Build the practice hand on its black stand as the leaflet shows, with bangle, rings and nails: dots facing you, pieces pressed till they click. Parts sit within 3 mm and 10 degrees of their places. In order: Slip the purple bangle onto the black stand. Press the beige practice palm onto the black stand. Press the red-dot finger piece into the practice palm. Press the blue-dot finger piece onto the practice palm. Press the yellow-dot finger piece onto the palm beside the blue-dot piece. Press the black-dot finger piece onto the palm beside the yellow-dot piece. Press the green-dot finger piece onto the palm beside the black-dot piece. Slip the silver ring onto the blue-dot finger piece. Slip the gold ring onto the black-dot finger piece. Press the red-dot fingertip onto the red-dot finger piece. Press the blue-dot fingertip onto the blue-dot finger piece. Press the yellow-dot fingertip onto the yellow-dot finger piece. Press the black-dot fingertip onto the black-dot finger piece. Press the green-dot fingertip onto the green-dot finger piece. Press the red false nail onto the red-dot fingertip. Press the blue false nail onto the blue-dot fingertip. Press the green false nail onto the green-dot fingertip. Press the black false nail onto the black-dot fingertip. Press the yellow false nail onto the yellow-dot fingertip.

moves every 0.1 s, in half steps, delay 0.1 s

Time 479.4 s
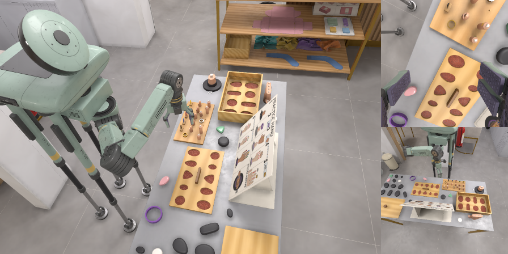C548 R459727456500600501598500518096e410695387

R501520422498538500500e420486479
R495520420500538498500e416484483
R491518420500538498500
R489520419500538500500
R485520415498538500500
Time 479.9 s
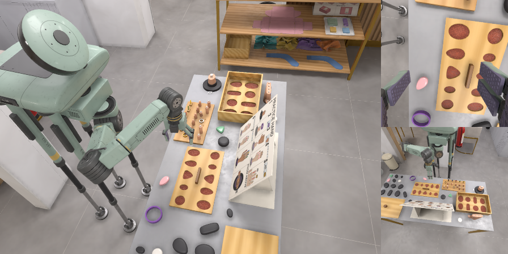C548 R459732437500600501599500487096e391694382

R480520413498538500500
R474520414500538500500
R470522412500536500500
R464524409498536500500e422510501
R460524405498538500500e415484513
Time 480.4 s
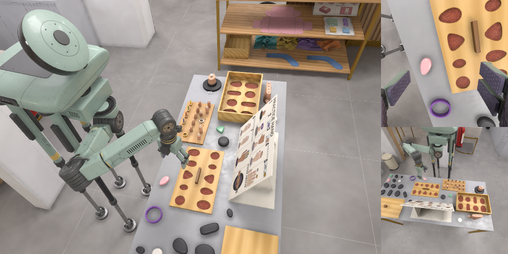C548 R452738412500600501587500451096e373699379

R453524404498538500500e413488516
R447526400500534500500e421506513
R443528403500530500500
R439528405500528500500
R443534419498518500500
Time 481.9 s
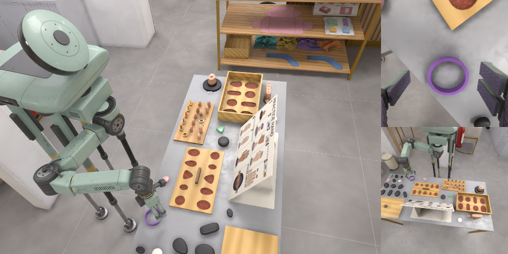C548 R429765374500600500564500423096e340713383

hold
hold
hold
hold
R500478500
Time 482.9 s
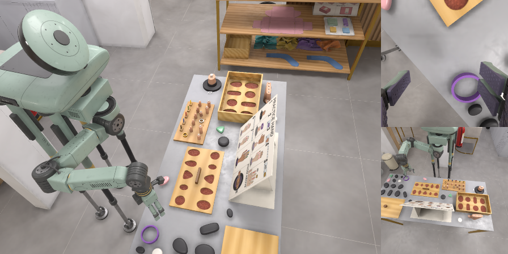C548 R429756371500600500564500423096e340709384

R493500416
R493506424
R495520446
R498536472
R499546490
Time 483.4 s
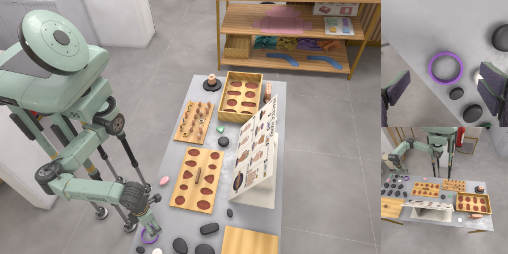C548 R428758353500600501564500423096e343710382

R500544498
R498526500
hold
R500500500
hold
R500502498
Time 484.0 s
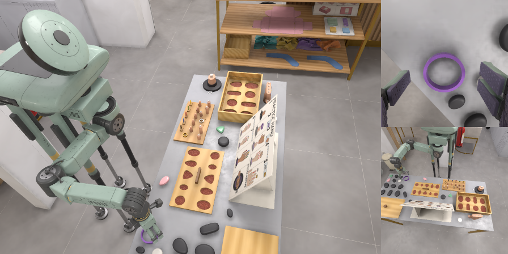C548 R427765353500600500564500423096e342714382

R498512496
R493524495
R489532493
R489534493
R493530495
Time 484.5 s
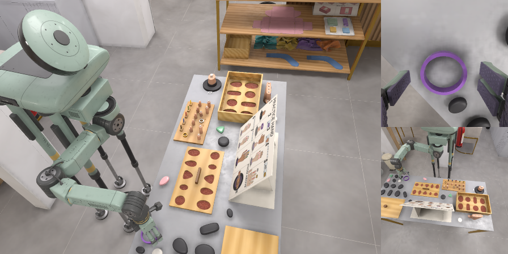C548 R426769352500600500564500423096e341716382

R496526496
R498516498
hold
hold
R500500500500500500473
hold
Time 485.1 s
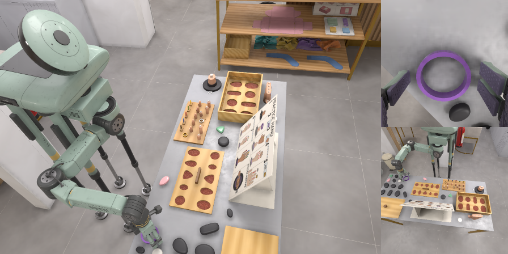C548 R425775351500600500564500423096e340719382

hold
hold
hold
hold
hold
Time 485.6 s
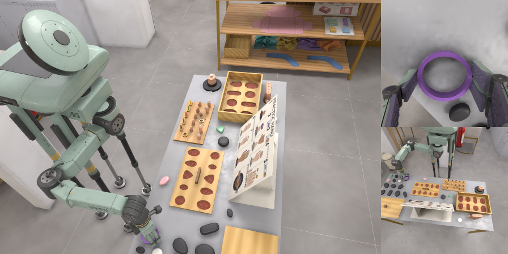C548 R425775351500600500564500423073e340719382

hold
R500500500500500500494
hold
hold
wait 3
R500476500
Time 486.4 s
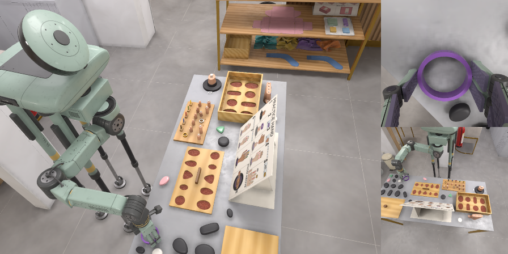C548 R425775351500600500564500423073e340719382

R500452500
R500434500
R500432500
R502428502
R505426508
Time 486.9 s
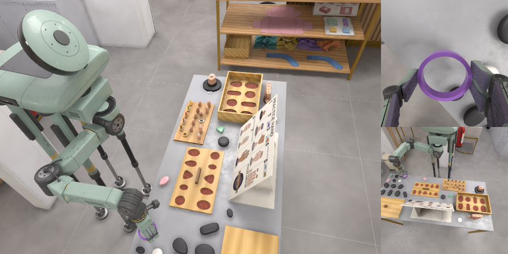C548 R425761351500600500564500423073e341713383

R512428521
R519434538e513446509
R531450561e515440511
R541468579e519450508
R548484592e526472500
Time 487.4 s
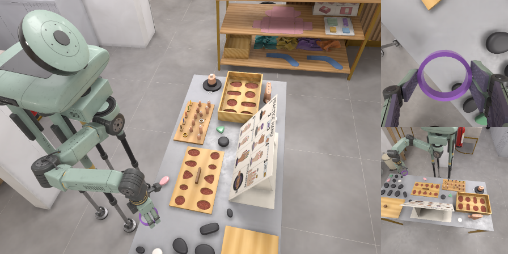C548 R430745361500600500564500423073e344701384

R551494598e530482495
R551498600e539496489
R551498602e547498488
R553498602
R551498600
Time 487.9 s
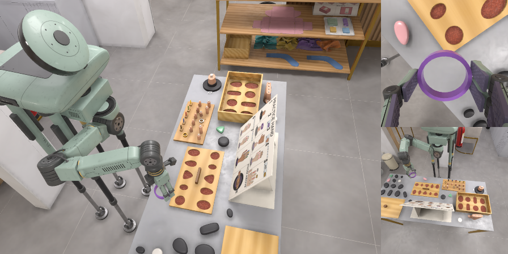C548 R442743384500600500564500423073e353696383

R551498600
R551498600
R553498602e580488497
R553498600e586498496
R551498598e596516494
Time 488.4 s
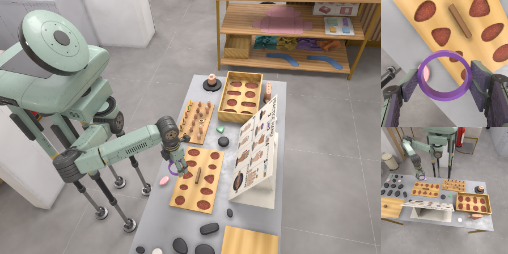C548 R457743412500600500564500423073e370691382

R546496590e590512500
R537498573e573502508
R526498550
R514500525
R505500508
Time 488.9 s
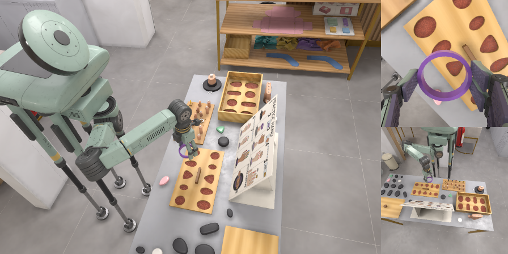C548 R466742431500600500564500423073e390691383

R500500500
hold
hold
B502501506
B506502516
B511504527
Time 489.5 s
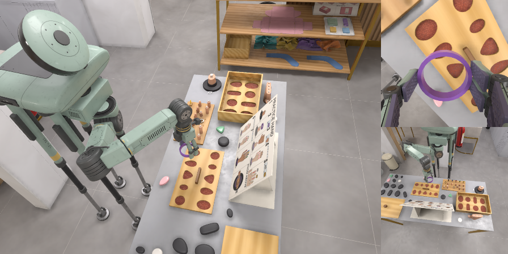C548 R467742432500600500564500423073e391691383

B516505538
B520507549
B524508558
B527510566
B529511572
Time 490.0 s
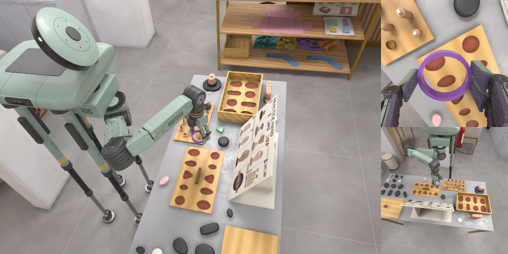C548 R480742450500600500573500432073e414691395

B530512576
B532512579
B532513580
B532513580
B530512576
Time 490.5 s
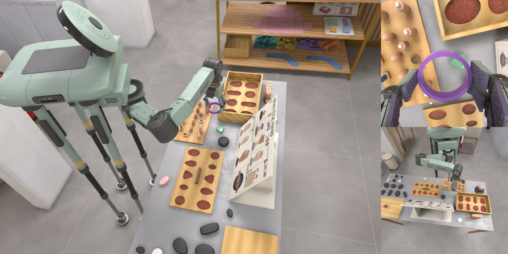C548 R502742499500600500590500457073e453691424

B528510571
B526510565
B523509558
B520508551
B516505541
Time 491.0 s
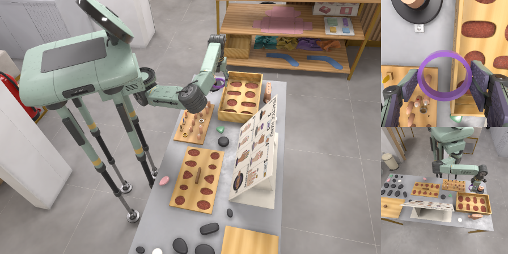C548 R508742541500600500598500478073e479691459

B512504529
B507502517
hold
hold
hold
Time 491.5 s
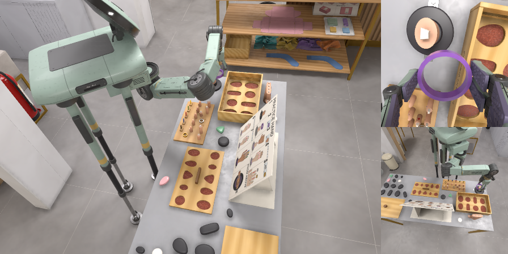C548 R507742562500600500599500490073e486691474

hold
hold
R491496518
R480494538
R473496555e533510545
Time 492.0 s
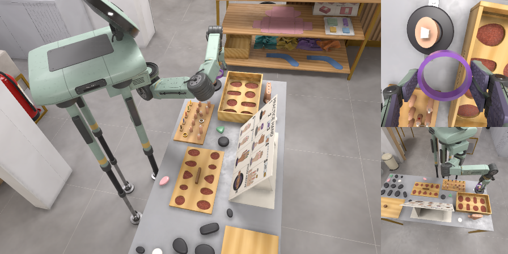C548 R507742562500600500599500489073e487691474

R471502561e542522552
R473520558
R477536548
R484540529
R491536514
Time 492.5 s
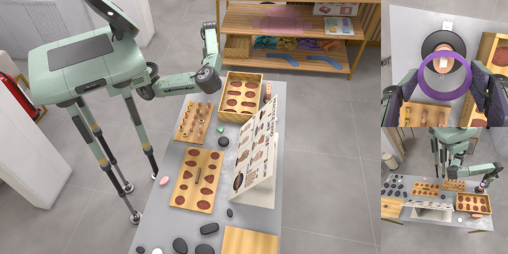C548 R500745576500600500599500489073e495693487

R499522502
R500508500
hold
hold
R505506494
R508516491
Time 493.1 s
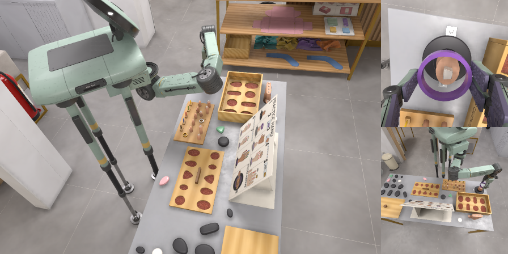C548 R499750578500600500599500489073e496695488

R506528492
R504534498
R500542500
R500546500
R500550500
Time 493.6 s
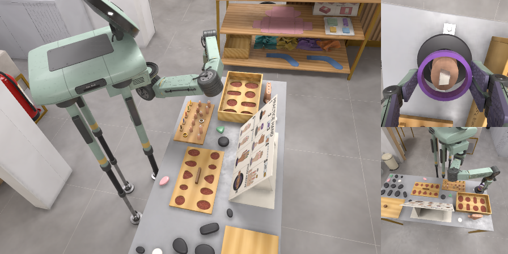C548 R500757577500600500599500489073e497698486

R500552500
R500548500
R500538500
R500522500
hold
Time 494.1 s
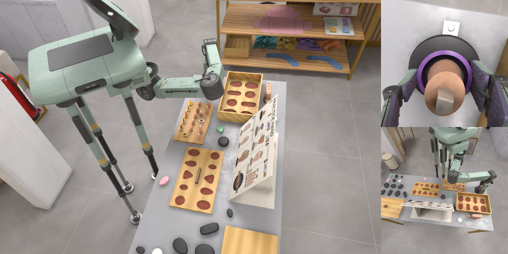C548 R500770576500600500599500489073e498703486

hold
hold
R500500500
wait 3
R500500500500500500511
hold
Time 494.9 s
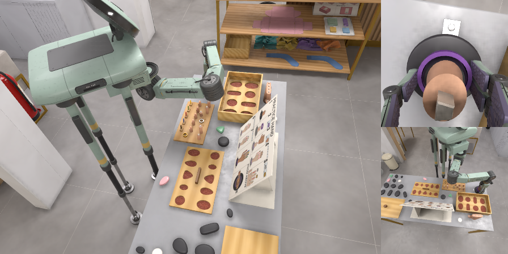C548 R500771576500600500599500489073e498704486

hold
hold
hold
hold
R499492502
R500472503
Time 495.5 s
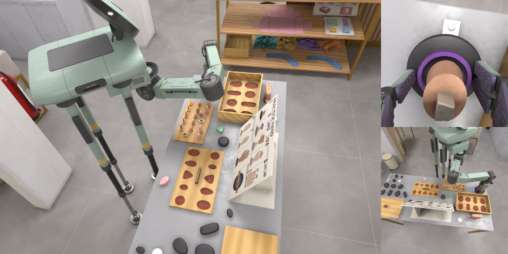C548 R500771576500600500599500489084e498704486

R500450503
R500438500
R500434500
R500434500
R505440497
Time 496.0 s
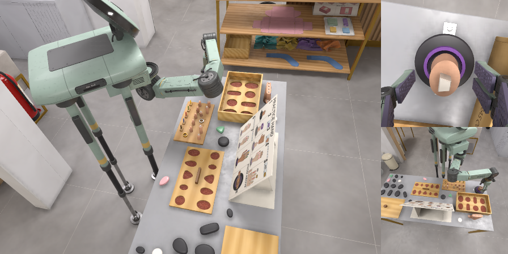C548 R500759577500600500599500489084e497698486

R519456490
R539474480500500500466
R565486468500502500500
R582494456
R593496449500504500500
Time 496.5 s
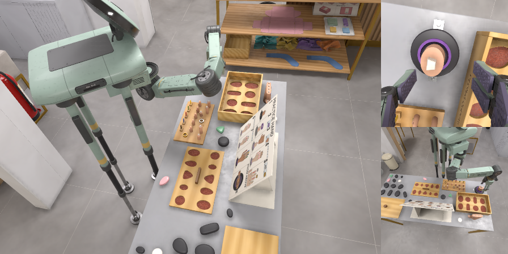C548 R508748573500600501599500489077e494696483

R597496447
R600494447498504499500
R597496447498504499500
R596496449
R598496449498504499500
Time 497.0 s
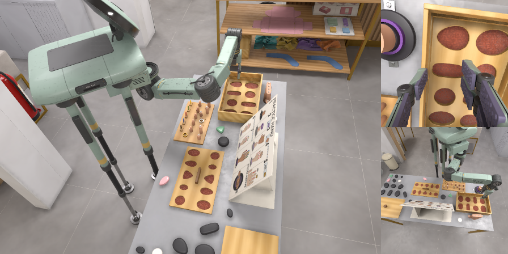C548 R532747559500600501599500486050e493699479

R597494450498504499500
R598494449500504497500
R596496449500504497500
R596496449
R592494454498502499500
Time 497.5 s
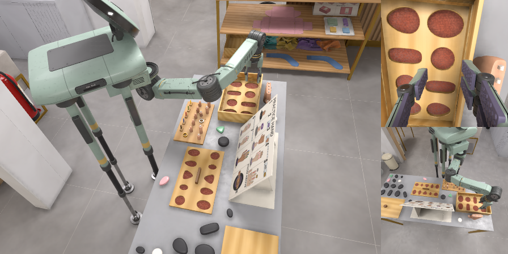C548 R558746546499600501598501482050e496701482

R582498459500502497500
R561504470500502497500
R538508482
R518506494
hold
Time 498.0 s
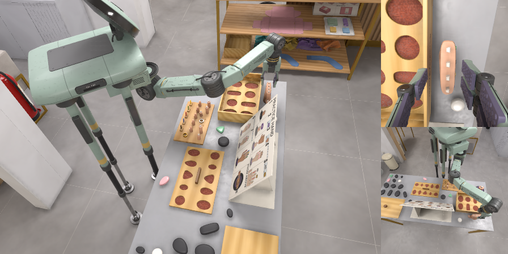C548 R576746536499600501598501481050e500703490

hold
hold
R498514499
R498528496
R498538496
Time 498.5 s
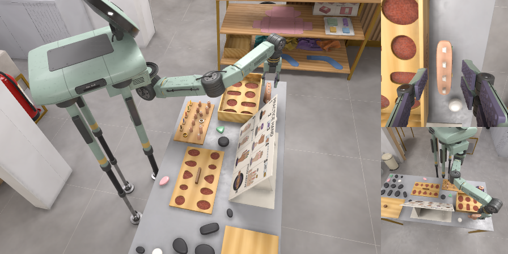C548 R576747536500600500598500481050e500703490

R500536500
R500534500
R500530500
R500518500
hold
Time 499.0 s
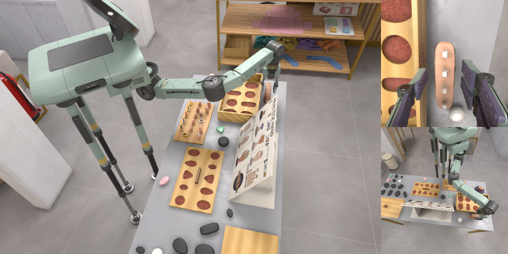C548 R576755535500600500598500481050e500708488

hold
R500500500500500500465
hold
R500500500
hold
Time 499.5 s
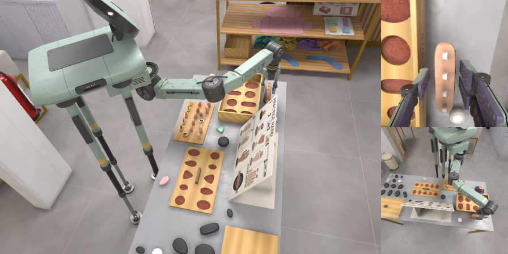C548 R576757536500600500598500481039e500708488

hold
hold
hold
hold
hold
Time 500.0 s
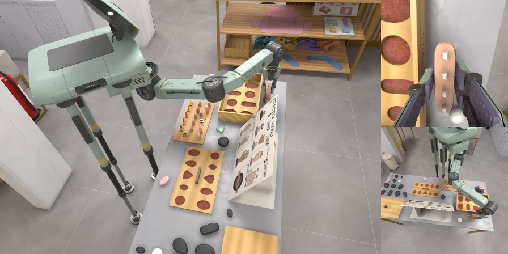C548 R576757536500600500598500481028e500708488

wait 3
R500476500
R500452500
R500432500
R500428500
R500426500
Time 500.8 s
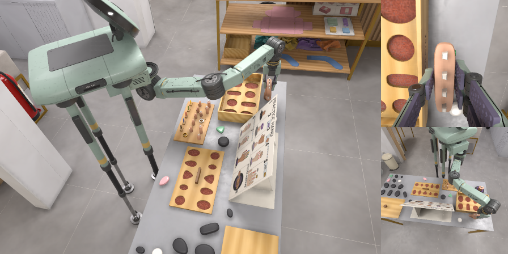C548 R576749535500600500598500481028e500704489

R500424500500502500500
R496430502500514500500
R492438507500526500500
R483454517500538500500
R473468527500544500500
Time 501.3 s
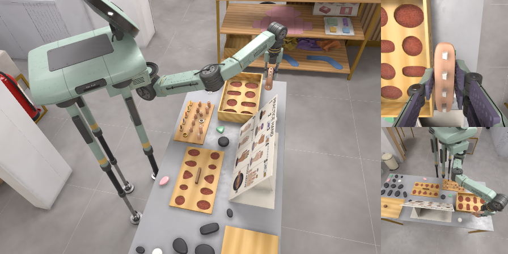C548 R575731536500600501596500472028e499695494

R466484532499548502500
R466494532499548502500
R467498535500548500500
R468500533500546500500
R468498530502546501500
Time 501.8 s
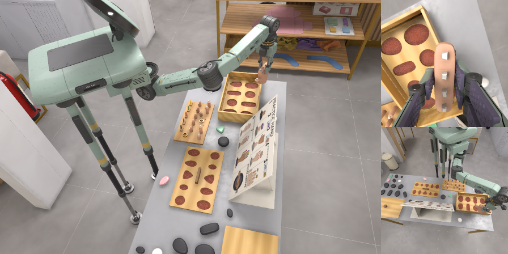C548 R568727543500600500579500438028e497691493

R469498529502548501500
R470498530500548500500
R470500530500548500500
R472500529502546501500
R470498527502548501500
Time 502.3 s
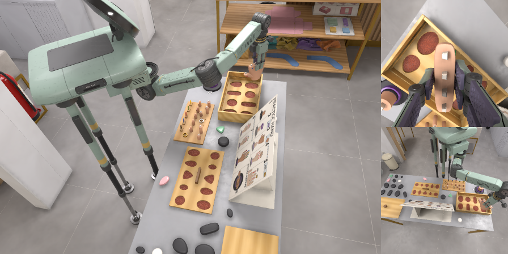C548 R559727552501600500542500409028e495688492

R470498530500548500500
R470498530500546500500
R472500529502546501500
R472500529502548501500e503500505
R470500530499548502500e507514503
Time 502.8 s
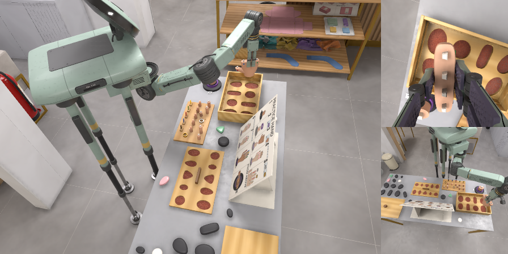C548 R552727560501600500500500400028e493685493

R469498532499548502500
R468498530500548500500
R468498530500546500500e501498506
R466498532502548501500e508510506
R467500535502548501500e505504509
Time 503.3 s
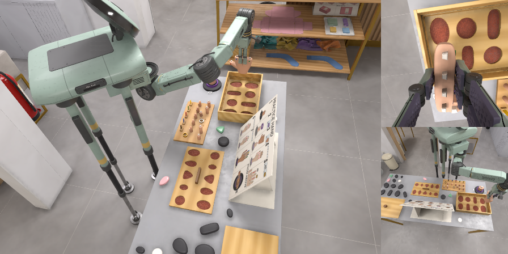C548 R544727567501600500459500409028e494685494

R464500535500548500500e503496513
R463498537499546502500e509506518
R465498536502540501500e509506515
R472500529502532501500
R481498518500520500500
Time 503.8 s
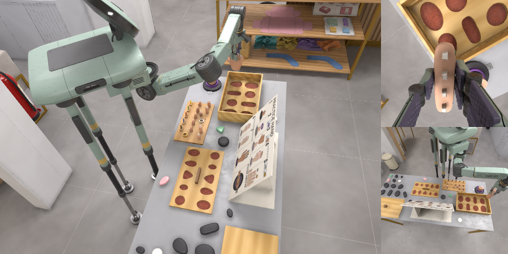C548 R535727577500600500426500433028e496686497

R492498507
hold
hold
hold
hold
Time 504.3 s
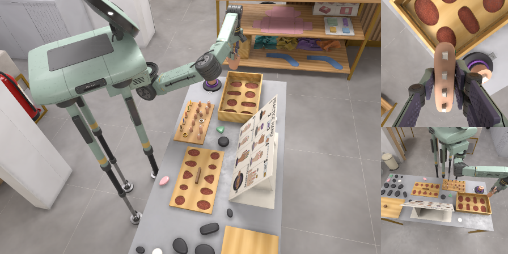C548 R532727579500600500420500440028e495685498

B500501499
B499503497
B497506493
B496510490
B495514486
B493518483
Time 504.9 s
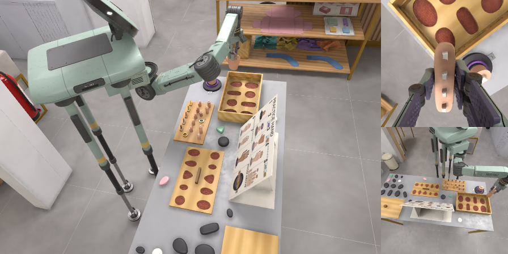C548 R532727578500600500419500441028e494685498

B492522479
B491525476
B490528473
B489530470
B488533468
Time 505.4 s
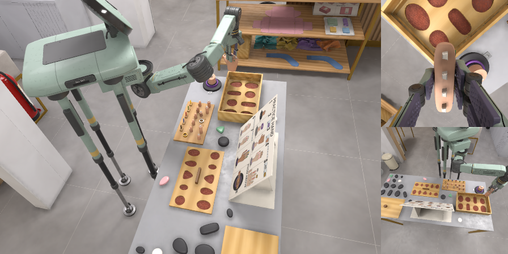C548 R529727574500600500415500448028e485685497

B488536465
B487538463
B486540460
B485542459
B485544457
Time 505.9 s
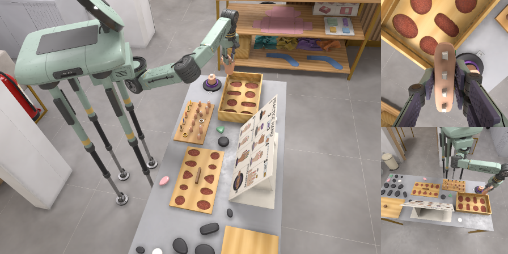C548 R525727567500600500409500459028e471685497

B485545457
B484546455
B484548453
B484548453
B484547454
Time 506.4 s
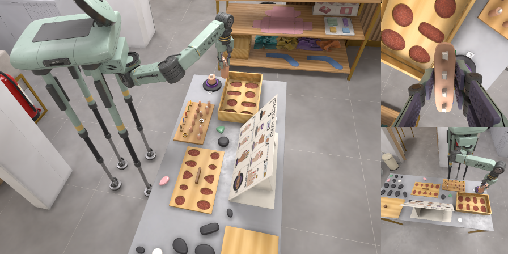C548 R517727560500600500403500474028e453685499

B483548453
B484548454
B484547455
B484546455
B485544456
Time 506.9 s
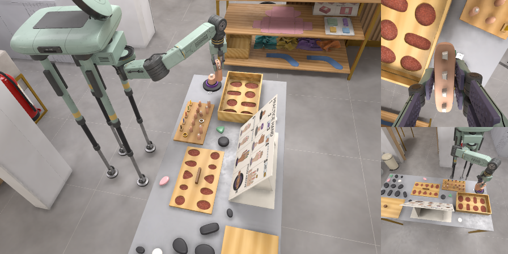C548 R509727555500600500400500491028e435685505

B485543457
B486542459
B486539462
B487536465
B488534467
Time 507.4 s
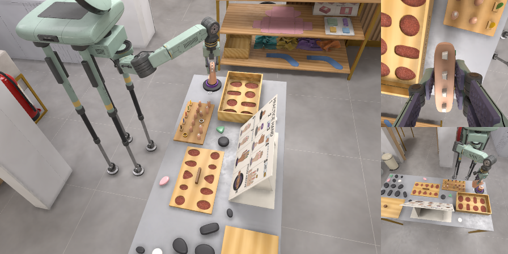C548 R500727550500600500400500506028e420685513

B489532469
B490529472
B491525475
B492522478
B493518482
